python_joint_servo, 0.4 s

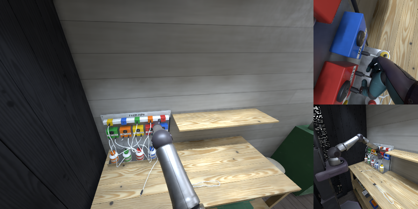R joints -12 71 -17 53 19 34 106, 803 75 238, 52 55 -65, 0 -76 -64, 13, tips 17 27 107, 17 67 108, 7 43 73, -10 41 63, -21 39 59. Torso joints 917. Base. Camera 35 143 1011, 87 -11 -47, -13 -99 0
arm.servo_j([-0.211, 1.239, -0.291, 0.923, 0.338, 0.588, 1.843])
arm.gripper.move(0.013)
arm.move_thumb(0.017, 0.027, 0.107)
arm.move_index(0.017, 0.067, 0.108)
arm.move_middle(0.007, 0.043, 0.073)
arm.move_ring(-0.010, 0.041, 0.063)
arm.move_little(-0.021, 0.039, 0.059)
torso.move(0.917)
base.move(0.000, 0.000, 0.000)

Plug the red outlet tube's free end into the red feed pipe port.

arm.servo_j([-0.205, 1.162, -0.277, 1.040, 0.340, 0.548, 1.806])
arm.move_thumb(0.017, 0.026, 0.106)
arm.move_middle(0.007, 0.044, 0.074)
arm.move_ring(-0.010, 0.041, 0.066)
